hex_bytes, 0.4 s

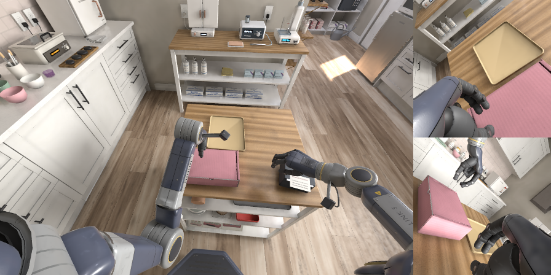R 277 576 329, -29 89 36, -72 -45 53, 18, tips 15 30 124, 23 63 125, 6 63 125, -10 40 66, -22 39 60. L -20 564 400, 3 99 -12, -8 -12 -99, 24, tips 15 -27 124, 23 -67 126, 6 -66 125, -10 -40 66, -21 -39 60. Base. Head 4 50. Camera 1511, 0 77 64, 100 0 0

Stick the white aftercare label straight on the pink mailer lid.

80C57569468274D978CF9800800800800800800800800800800800800800800800800800800800800800BF0800800800800800800800800800800800800800800800800800800800800
